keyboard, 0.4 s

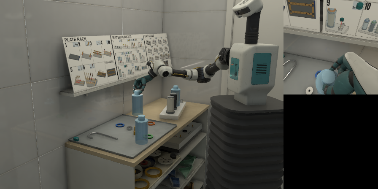R -29 410 1780, -30 85 -43, -80 3 60, 22, tips 14 21 124, 15 70 125, 6 45 62, -10 43 56, -22 42 51. Base. Camera 654, 0 24 97, 100 0 0

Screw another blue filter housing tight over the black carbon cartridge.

> a6 r75 w4 i7 q13 l2 x15
